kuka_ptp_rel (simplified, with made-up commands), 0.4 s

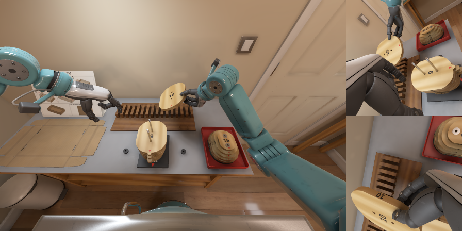R joints 48 14 -34 111 35 -101 166, 537 -48 283, 58 73 -36, 1 -45 -89, 9, tips 16 33 124, 23 57 125, 7 56 125. L joints 76 72 -60 122 99 -67 -11, 404 234 312, 0 0 -100, -50 87 0, 43, tips 16 -7 125, 15 -87 126, 6 -43 74. Torso joints 368. Base. Head 0 49. Camera 127 0 621, 66 0 -75, 0 -100 0

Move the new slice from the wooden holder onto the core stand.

R: PTP_REL {A1 -16.24, A2 -1.70, A3 4.09, A4 13.67, A5 0.02, A6 10.09, A7 5.46}
R: GRIP(0.0)
